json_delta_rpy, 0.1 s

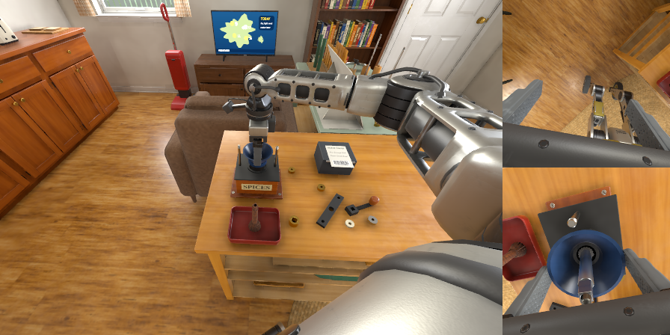R 509 -258 160, 0 0 -100, 87 -49 0, 93. L 417 288 426, 0 0 -100, 0 -100 0, 110. Base. Head -27 46. Camera 112 -36 547, 62 -31 -72, -45 -89 0

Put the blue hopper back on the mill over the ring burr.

{"right": {"position": {"x": -0.1, "y": 0.0, "z": -0.5}, "grip": 1.00}}
